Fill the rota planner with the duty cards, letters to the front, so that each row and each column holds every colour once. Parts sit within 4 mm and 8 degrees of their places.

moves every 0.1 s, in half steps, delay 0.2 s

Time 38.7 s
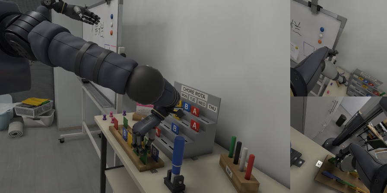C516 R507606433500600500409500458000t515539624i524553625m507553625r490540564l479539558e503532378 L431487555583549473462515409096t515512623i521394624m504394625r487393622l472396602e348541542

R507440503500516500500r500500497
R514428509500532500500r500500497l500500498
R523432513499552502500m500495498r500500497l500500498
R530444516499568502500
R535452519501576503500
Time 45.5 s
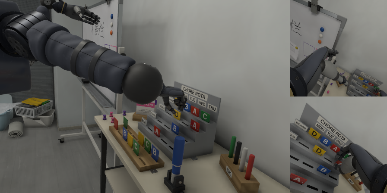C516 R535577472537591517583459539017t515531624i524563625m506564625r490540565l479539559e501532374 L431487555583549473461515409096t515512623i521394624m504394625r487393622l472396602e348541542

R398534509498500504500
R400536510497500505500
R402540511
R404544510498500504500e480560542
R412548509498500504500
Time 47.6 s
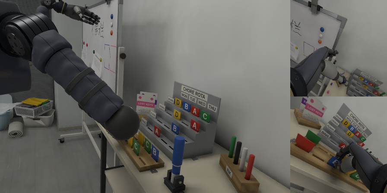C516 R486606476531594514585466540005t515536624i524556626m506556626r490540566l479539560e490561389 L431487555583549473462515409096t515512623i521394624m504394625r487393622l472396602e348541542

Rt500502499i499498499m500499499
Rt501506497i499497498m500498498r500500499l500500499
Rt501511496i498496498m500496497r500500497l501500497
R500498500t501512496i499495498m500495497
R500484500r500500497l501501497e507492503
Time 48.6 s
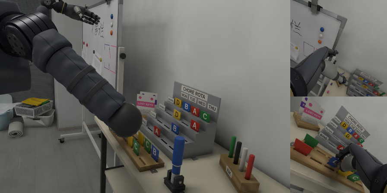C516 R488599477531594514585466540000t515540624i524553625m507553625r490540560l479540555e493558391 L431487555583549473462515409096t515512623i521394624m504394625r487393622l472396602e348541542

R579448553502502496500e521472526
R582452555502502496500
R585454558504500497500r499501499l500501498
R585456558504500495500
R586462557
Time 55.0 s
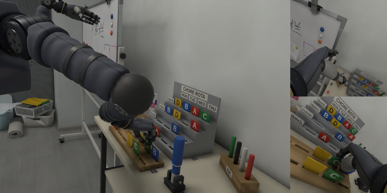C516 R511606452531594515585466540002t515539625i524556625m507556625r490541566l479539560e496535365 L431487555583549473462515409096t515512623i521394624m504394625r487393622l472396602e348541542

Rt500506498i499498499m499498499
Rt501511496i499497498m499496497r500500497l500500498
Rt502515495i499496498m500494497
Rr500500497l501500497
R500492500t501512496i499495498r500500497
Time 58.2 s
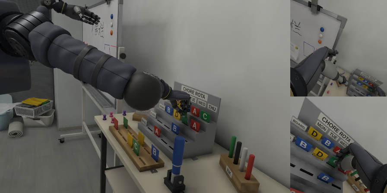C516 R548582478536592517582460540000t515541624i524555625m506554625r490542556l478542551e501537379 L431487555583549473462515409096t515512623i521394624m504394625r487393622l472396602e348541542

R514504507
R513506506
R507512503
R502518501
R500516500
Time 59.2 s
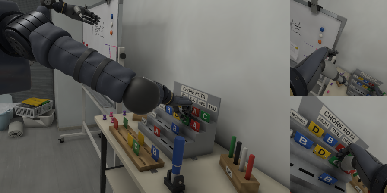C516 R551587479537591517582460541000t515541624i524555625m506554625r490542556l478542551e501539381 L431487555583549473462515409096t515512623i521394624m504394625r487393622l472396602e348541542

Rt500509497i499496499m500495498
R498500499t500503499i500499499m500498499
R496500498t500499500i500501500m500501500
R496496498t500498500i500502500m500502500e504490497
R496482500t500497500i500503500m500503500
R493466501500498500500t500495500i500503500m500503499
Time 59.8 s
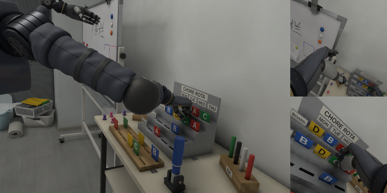C516 R551587479537591517582459541002t515540624i524557625m507557626r490542556l478542551e501539381 L431487555583549473462515409096t515512623i521394624m504394625r487393622l472396602e348541542

R475470506499490502500t500491500i500507500m500507499r500500503l501498502
R456482514497478505500t500493500i500505500m500505500r500499504l500499503
R444494520495458511500i500502500r500498507l500499504
R441500521491440514500r500500504l500499503
R442504519488430512500r500500504l501498504
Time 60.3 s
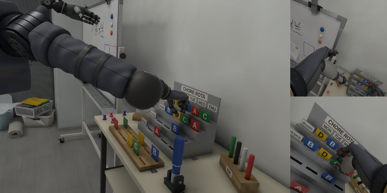C516 R542582482530593520575464555017t515531624i524564625m507563625r490541560l478541554e502534378 L431487555583549473462515409096t515512623i521394624m504394625r487393622l472396602e348541542

R445506518488428512500
R454506518489432510500r500500502l501499503e510464503
R459506516490438506500r500500502
R462506515489442504500
R458508518490442502500r500499501
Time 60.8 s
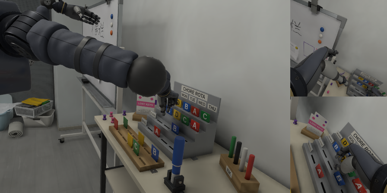C516 R528583486508597521531477592017t515531624i524563625m507563625r490541565l479539559e504525376 L431487555583549473462515409096t515512623i521394624m504394625r487393622l472396602e348541542

R456508519490438502500
R450510521488432501500
R446510521489428499500
R443510522490426497500
R443512522491426496500
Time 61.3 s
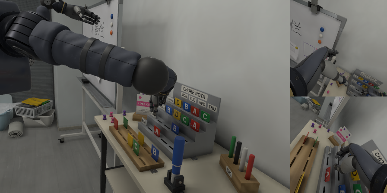C516 R515586491497599512474488596017t515531624i524563625m507563625r490540566l479539559e506529387 L431487555583549473462515409096t515512623i521394624m504394625r487393622l472396602e348541542

R445512522493426497500
R444514520494426495500e499514581
R444516520494426495500
R444516520496426494500
R444516520498428495500
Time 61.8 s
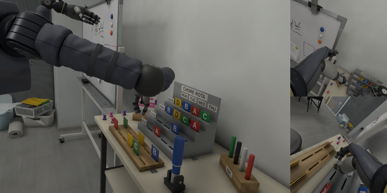C516 R500590496496600503419495558017t515531624i524563625m507563625r490540566l479538559e506534408 L431487555583549473462515409096t515512623i521394624m504394625r487393622l472396602e348541542

R445518518498428495500
R447518519497426496500
R445520518499426497500e473498585
R441522521501430498500e471492579
R441526521501436498500e466498575
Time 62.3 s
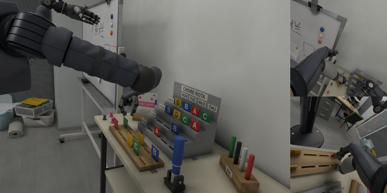C516 R485595501499600500400499493017t515531624i524563625m507563625r490540566l479538559e500537430 L431487555583549473462515409096t515512623i521394624m504394625r487393622l472396602e348541542

R448532517501454498500
R458538513500474500500
R477538507500490500500
R493534501
R500520500500500500500
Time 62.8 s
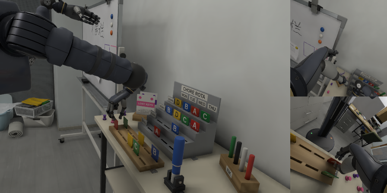C516 R473603505500600500409500458017t515531624i524563625m507563625r490540566l479538559e492539443 L431487555583549473462515409096t515512623i521394624m504394625r487393622l472396602e348541542

hold
hold
hold
Rt500505500i500495500m500495500
hold
Rt500505500i500495500m500494500
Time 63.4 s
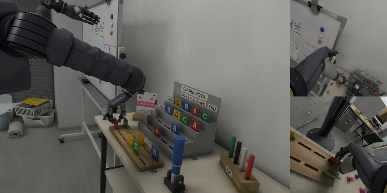C516 R473606505500600500409500458017t515531624i524563625m507563625r490540566l479538559e491540444 L431487555583549473462515409096t515512623i521394624m504394625r487393622l472396602e348541542

Rt500505500i500495500m500494500
Rt500505500i500495500m500494500
Rt500505500i500495500m500494500
Ri500495500
Rt500505498i499498499m499498498r500500499
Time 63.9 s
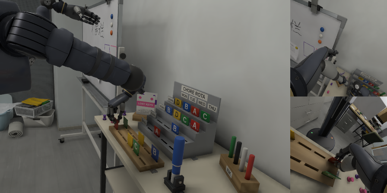C516 R473606505500600500409500458001t515538625i524554626m507554626r490540566l479539559e491540444 L431487555583549473462515409096t515512623i521394624m504394625r487393622l472396602e348541542

Rt501510496i498497498m499496497r500500497l500501498
Rt502514494i498496497m499495496l501500497
R498492499t502512496r500500497l501501497
R498476499i499494498m499493497r500500497l501501497
R503456499500508500500t501511496r500500497
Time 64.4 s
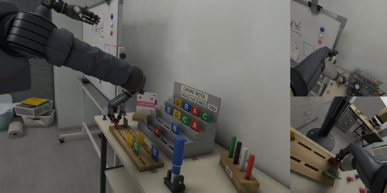C516 R473606505500600500409500458000t515540624i523554625m506553625r490540563l479539557e492540444 L431487555583549473462515409096t515512623i521394624m504394625r487393622l472396602e348541542

R507442499500522500500r500500497l500500498
R512440499500540500500
R516448499499560502500m500494497r500501497l500500498e536480444
R521458497499572502500
R528464498501574503500
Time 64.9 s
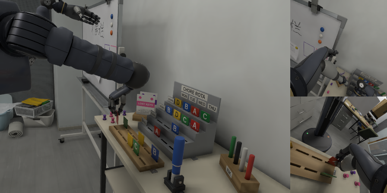C516 R474593505500600500402500478000t515540624i523553625m506552625r490540559l479540553e498536435 L431487555583549473461515409096t515512623i521394624m504394625r487393622l472396602e348541542

R530470497502574505500t501512496r500501498l500501499
R533474496502574505500
R537478496502574505500e521486424
R539480497504574506500r500502499l500501499
R540484495505574504500
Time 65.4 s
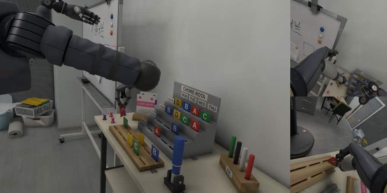C516 R482585505497600502411497545000t515540624i523553625m506552625r490542556l478541551e505533416 L431487555583549473461515409096t515512623i521394624m504394625r487393622l472396602e348541542

R540488495506574505500
R540490495506574505500
R543494494509574504500
R542496496510574503500
R538498494510572503500
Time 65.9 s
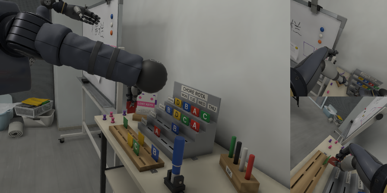C516 R493581504496600509460490591000t515540624i523553625m506552625r490543556l478542551e507529398 L431487555583549473461515409096t515512623i521394624m504394625r487393622l472396602e348541542

R536500495511572501500
R537502496512574499500e489530477
R541502497514576498500e486542491
R543504498516576494500
R542504500515576492500
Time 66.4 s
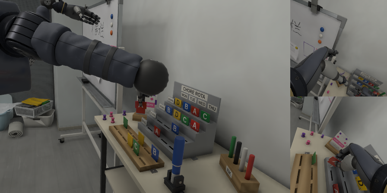C516 R504581503505598519525480595000t515540624i523553625m506552625r490543556l478542551e505533390 L431487555583549473461515409096t515512623i521394624m504394625r487393622l472396602e348541542

R539508501512576488500
R540512499511574487500
R544518501511570487500e480550561
R544524501507556490500
R534528503502532492500
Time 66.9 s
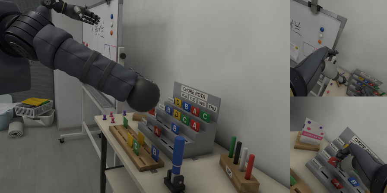C516 R516583503527594521576465556000t515540624i523553625m506552625r490543556l478542551e501547400 L431487555583549473462515409096t515512623i521394624m504394625r487393622l472396602e348541542

R521524501500514496500
R509512500
hold
hold
hold
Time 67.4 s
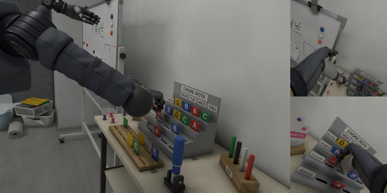C516 R523588503536592517584461538000t515540624i523553625m506552625r490543556l478542551e499550405 L431487555583549473462515409096t515512623i521394624m504394625r487393622l472396602e348541542

R497508501498496499500
R496518500496490498500
R496522498
R501518498
R509512504
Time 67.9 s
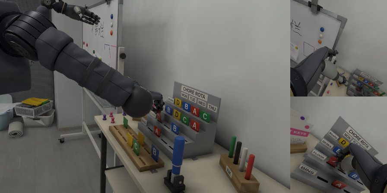C516 R522591503536592517582461542000t515540624i523553625m506552625r490543556l478542551e499551404 L431487555583549473462515409096t515512623i521394624m504394625r487393622l472396602e348541542

R516506508
R516504508
R513506506
R507512503
R504516502t500511496m500494497
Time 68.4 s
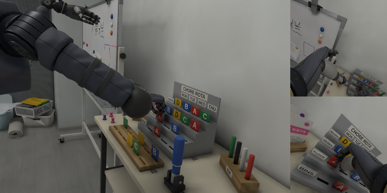C516 R525593504535592517582461542000t515540624i523553625m506553625r490543556l478542551e498551405 L431487555583549473462515409096t515512623i521394624m504394625r487393622l472396602e348541542

R500516500
R500510500
hold
hold
hold
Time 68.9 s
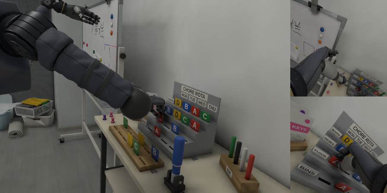C516 R526596505536592517582461542000t514540624i523554626m507553626r490543556l478542551e497552405 L431487555583549473462515409096t515512623i521394624m504394625r487393622l472396602e348541542

Rt500506499i499497499m500497499
R498500499t500499500i500499500m500499500
R496500498t500499500i500501500m500501500
R496496498t500497499i500502499m500503499
R496482498t500496500i500504500m500504499
R494468499499496502500t500492500i500508500m500509499r500499502l500499501
R482468500497478505500i500507500r500496504l501498505e517470479
R470476503496458509500i500504499m499504500r500499505l500499504e522460464
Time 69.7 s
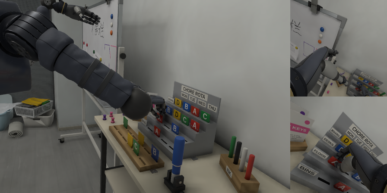C516 R525593504535592517581461543009t515535624i524560626m507559625r490543556l478541551e498551405 L431487555583549473462515409096t515512623i521394624m504394625r487393622l472396602e348541542

R468488502490442511500i500501500r500499503l501498504e522454455
R470496503488432512500r499501504l501499504e521450457
R471500504488426512500l501499504e521444466
R473502505488426512500r500501503l500500503
R475502506488432507500r500500502
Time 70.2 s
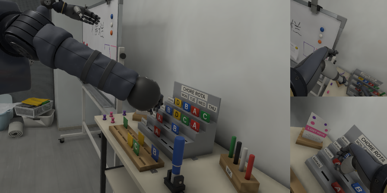C516 R516590505516596522551473582017t515531624i524564626m506563625r490541563l479539558e504539395 L431487555583549473462515409096t515512623i521394624m504394625r487393622l472396602e348541542

R478502505489438504500
R480502506492442503500r500499501
R482502505492444503500
R480502506490442502500r500499501
R472504507489436499500
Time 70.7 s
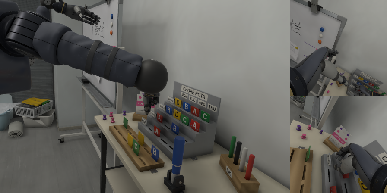C516 R509591506501599516499484599017t515531624i524564626m506563625r490541565l478539559e507529398 L431487555583549473462515409096t515512623i521394624m504394625r487393622l472396602e348541542

R470506508490430497500
R466506506493424497500
R466506506493424497500
R468508507494424495500
R470508508495426496500
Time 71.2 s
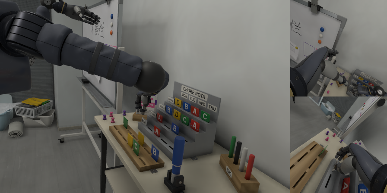C516 R501593508496600506439493579017t515531624i524564626m506563625r490540566l478539559e506533412 L431487555583549473462515409096t515512623i521394624m504394625r487393622l472396602e348541542

R468510507495426496500e481498582
R469510505496426494500
R469510505498424495500
R470512503498426495500
R470514503499426497500
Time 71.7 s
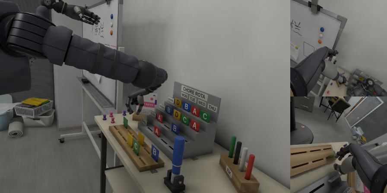C516 R493595509498600501402498522017t515531624i524564626m506563625r490540566l478539559e500534433 L431487555583549473462515409096t515512623i521394624m504394625r487393622l472396602e348541542

R471516504499426497500
R469524505499436497500
R469532505501450498500
R479536503500470500500
R493534501
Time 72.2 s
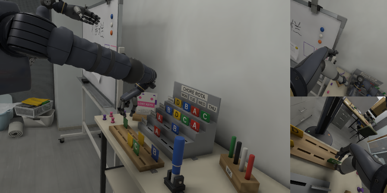C516 R485601510500600500407500462017t515531624i524564626m506563625r490540566l478539559e489535450 L431487555583549473462515409096t515512623i521394624m504394625r487393622l472396602e348541542

R501524498e491502509
hold
hold
hold
Rt500504500i500494500m500495500
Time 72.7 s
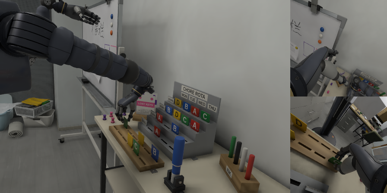C516 R484606510500600500409500458017t515531624i524564626m506563625r490540566l478539559e487536453 L431487555583549473462515409096t515512623i521394624m504394625r487393622l472396602e348541542

hold
Ri500493500m500495500
Rt500503501i500493500m500495500
Rt500503501i500493500m500495500
Rt500505500i500495499m500495500
R500494500t500507500m500495500
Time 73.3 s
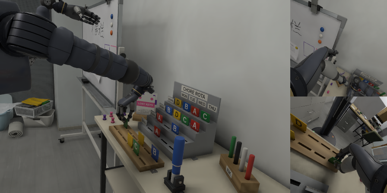C516 R484606510500600500409500458005t515535625i524554626m506556626r490540566l478539559e487536453 L431487555583549473462515409096t515512623i521394624m504394625r487393622l472396602e348541542

R500480500t500504499i499497499m500499499
R504464497500504500500t501507497i498494498m500498498r500500499l501500499
R513456491500516500500t501511495i498492497m500496496r500500497l501500497
R525458485500534500500t502513495i498492497m500494497
R531466482500554500500i498494498r500500497l501500497
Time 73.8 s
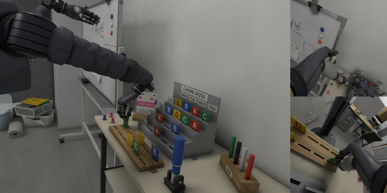C516 R485601510500600500408500460000t514538625i524551626m506553625r490540565l479539559e490534449 L431487555583549473462515409096t515512623i521394624m504394625r487393622l472396602e348541542

R534476481501568503500r500500497l501501497
R533482482500574504500e542496412
R531484482500576504500r500500497l500500498
R531484482500574504500l500500498
R531486482502574505500r500501497
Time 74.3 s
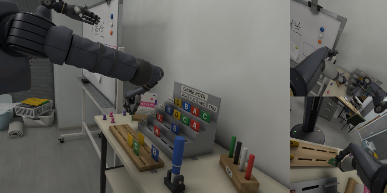C516 R493593506499600500401499515000t514539624i523551626m507553625r490540561l479540554e502533429 L431487555583549473461515409096t515512623i521394624m504394625r487393622l472396602e348541542

R531486482505574504500
R532486480505574504500l500501499e517486408
R532488480506574505500e512480410
R532490480508574506500r500501499l500501499e507480415
R532490480509574504500
